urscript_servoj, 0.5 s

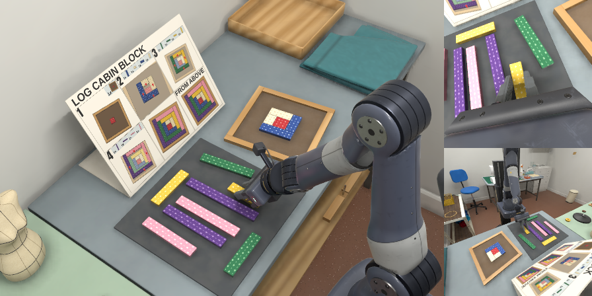R joints 8 24 122 -55 -9 -135, 484 -33 28, 64 4 -77, 7 -100 1, 26. Torso joints 398. Base. Camera 9 586 1083, 43 -49 -75, -76 -64 -2
servoj([0.1463, 0.4268, 2.1280, -0.9528, -0.1611, -2.3639])
rq_move(195)
set_torso([0.398])
set_base([0.000, 0.000, 0.0000])

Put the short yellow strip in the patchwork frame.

servoj([0.1602, 0.3845, 2.0752, -0.9329, -0.0533, -2.2827])
rq_move(255)
set_base([0.000, 0.000, 0.0001])
